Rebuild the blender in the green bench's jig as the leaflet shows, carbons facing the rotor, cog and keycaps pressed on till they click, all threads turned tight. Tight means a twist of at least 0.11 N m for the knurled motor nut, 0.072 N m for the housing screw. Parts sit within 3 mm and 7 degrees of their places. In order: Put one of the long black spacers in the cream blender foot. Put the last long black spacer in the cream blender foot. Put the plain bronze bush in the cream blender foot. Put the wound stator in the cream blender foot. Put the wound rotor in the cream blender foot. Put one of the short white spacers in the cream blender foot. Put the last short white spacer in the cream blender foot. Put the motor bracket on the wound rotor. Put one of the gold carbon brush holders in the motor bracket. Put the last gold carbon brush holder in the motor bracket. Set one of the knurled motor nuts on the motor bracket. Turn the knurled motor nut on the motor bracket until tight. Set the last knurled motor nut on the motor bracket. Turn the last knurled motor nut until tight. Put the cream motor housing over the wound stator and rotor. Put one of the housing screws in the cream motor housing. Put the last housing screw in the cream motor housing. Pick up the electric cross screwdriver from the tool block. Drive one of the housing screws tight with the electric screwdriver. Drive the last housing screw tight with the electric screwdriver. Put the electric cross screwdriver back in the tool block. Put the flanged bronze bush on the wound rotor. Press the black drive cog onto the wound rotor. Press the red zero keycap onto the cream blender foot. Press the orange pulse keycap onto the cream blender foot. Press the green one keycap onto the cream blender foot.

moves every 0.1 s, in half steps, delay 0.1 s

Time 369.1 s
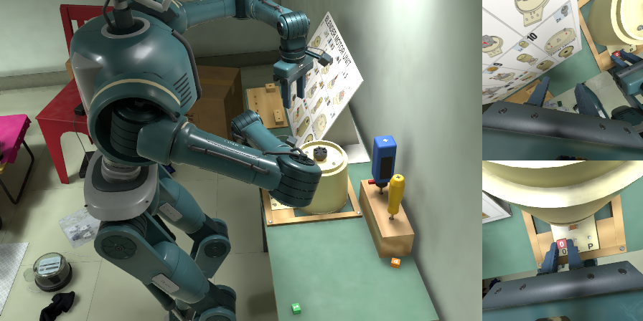C539 R504727503529596502506500400017e511658432 L520689547500600500433500425050e489645614

R500502500
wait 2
R500506500
R500512500
R500516500
R500522500
R500524500
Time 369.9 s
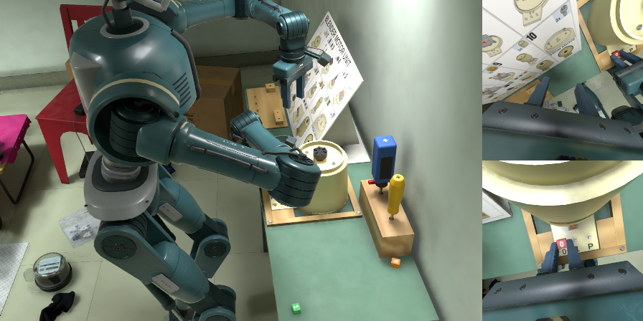C539 R504727503530595502506500400017e511658432 L519689546500600500433500425050e489645614

R500526500
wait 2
R500520500
R500512500
R500504500
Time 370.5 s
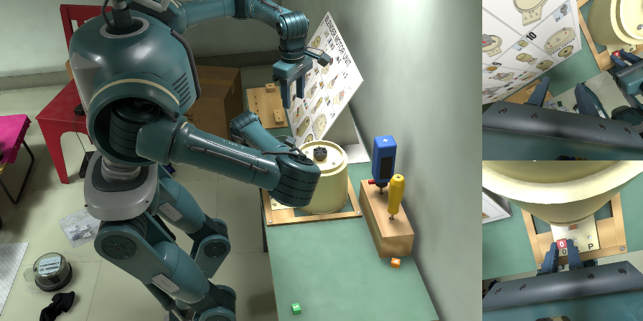C539 R504727503531595502506500400017e511658433 L519689547500600500433500425050e489646614

R500498500
hold
hold
hold
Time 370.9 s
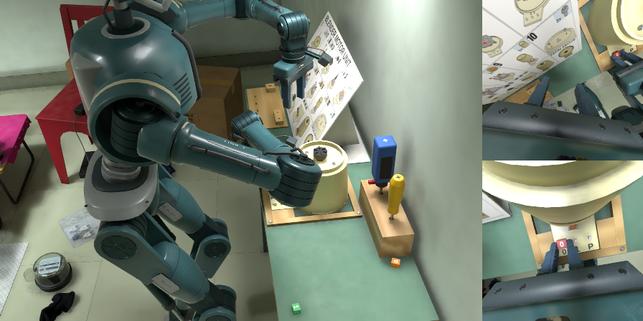C539 R504727503529596502506500400017e511658432 L520689547500600500433500425050e489646614

hold
R500500500
hold
hold
R500498500
R500496500
L500500500
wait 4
R500500500
hold
hold
hold
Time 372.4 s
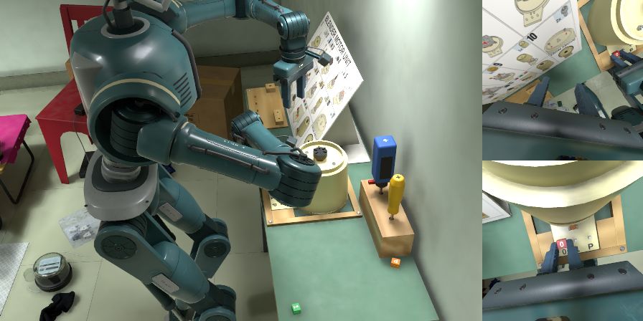C539 R504727503529596502506500400017e511658432 L520689547500600500433500425050e489645614

R500500500500500500500
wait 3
R500500500500500500510
R500500500500500500506
hold
hold
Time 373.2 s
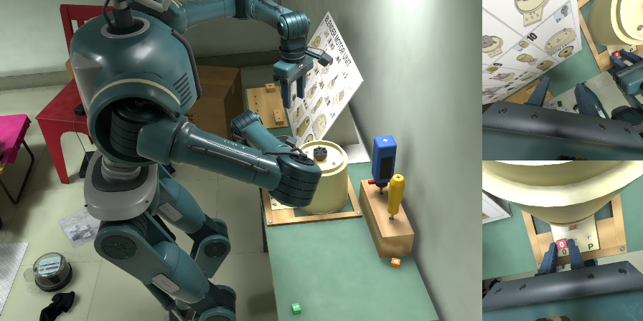C539 R504727503530595502506500400023e511658432 L520689547500600500433500425050e489645614

R500496500
R499484497499500502500
R499468493499502502500
R499456481500508504500
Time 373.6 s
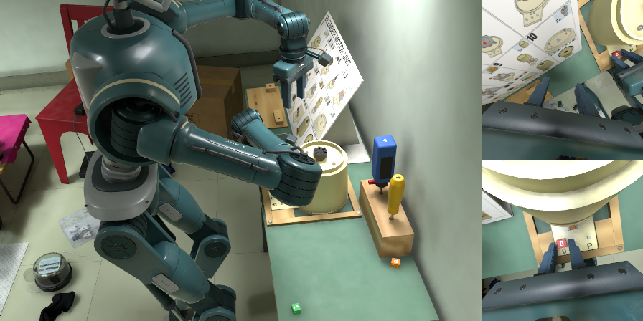C539 R504725503529596502506500400023e511657432 L520689547500600500433500425050e489645614

R497454462502518505511
R497464433502532510500
R500478407501544514500
R506486390502554517500
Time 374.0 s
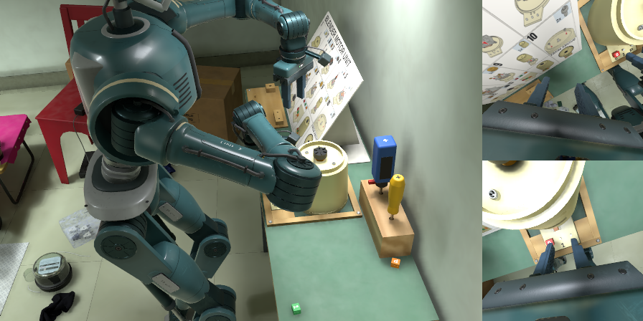C539 R504716490522597497485501401034e508651418 L520689547500600500433500425050e489645614

R513490387505560516500
R521490389507564517500
R529492393509566518500
R544490401512568516500
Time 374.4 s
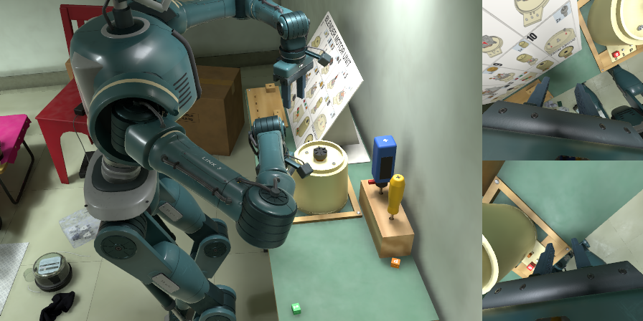C539 R507714469510599495448500415034e497648401 L520689547500600500433500425050e489645614

R553490408515568515500
R564490418516568513500
R575488427517568511500
R587488438519568508500
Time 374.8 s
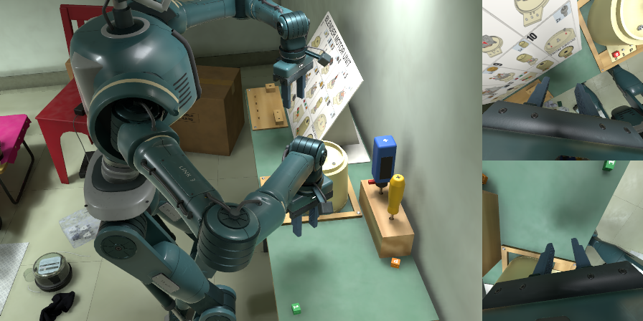C539 R519712451498600504413500450034e482645387 L519689547500600500433500425050e489645614

R596488447520566506500
R605490456520564501500
R611490466518562500500e524496515
R610492477517558498500
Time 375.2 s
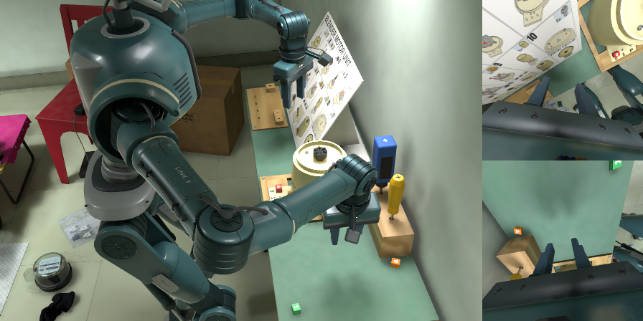C539 R540710441499598519400500496034e480644386 L520689547500600500433500425050e489645614

R606496484515552497500
R587514490512540495500
R564532495509528496500
R537550499504516497500
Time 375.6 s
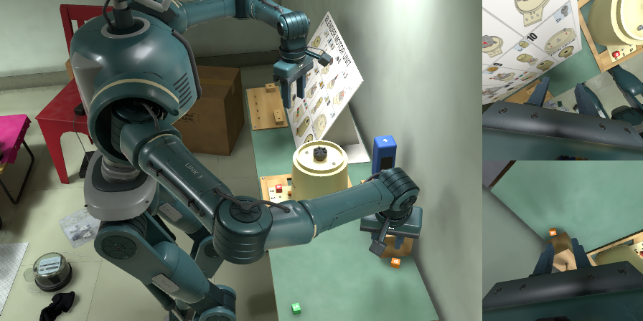C539 R561712437509595529405499532034e488646392 L520689547500600500433500425050e489645614

R518556500501508498500
R506548501
R502534501
R500522500
